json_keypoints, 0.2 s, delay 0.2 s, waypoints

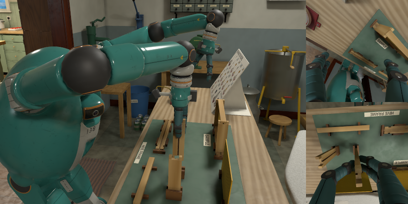R 479 -144 167, 0 1 -100, 0 100 1, 4, tips 0 -11 145, 12 11 146, -12 11 146. L 521 276 240, -22 -14 -96, 58 -81 -1, 126, tips 0 75 145, 12 -74 147, -12 -74 147. Base. Camera 537 -867 534, -18 92 -35, 98 19 0
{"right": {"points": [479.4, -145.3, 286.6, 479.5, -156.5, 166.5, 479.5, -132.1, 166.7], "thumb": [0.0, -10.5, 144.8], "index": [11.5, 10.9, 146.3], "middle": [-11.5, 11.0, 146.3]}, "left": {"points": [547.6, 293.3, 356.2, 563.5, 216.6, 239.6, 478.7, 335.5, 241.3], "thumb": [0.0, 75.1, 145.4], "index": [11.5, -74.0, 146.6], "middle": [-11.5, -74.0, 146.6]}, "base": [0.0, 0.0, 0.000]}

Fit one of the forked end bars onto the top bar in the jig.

{"right": {"points": [456.4, -60.6, 305.6, 456.1, -69.8, 185.5, 456.0, -49.8, 185.7], "thumb": [0.0, 5.0, 137.2], "index": [11.5, -1.9, 141.2], "middle": [-11.5, -1.8, 141.2]}, "left": {"points": [547.2, 292.7, 355.4, 563.3, 216.2, 238.7, 479.7, 336.0, 240.1]}, "base": [-0.2, 0.2, 0.000]}
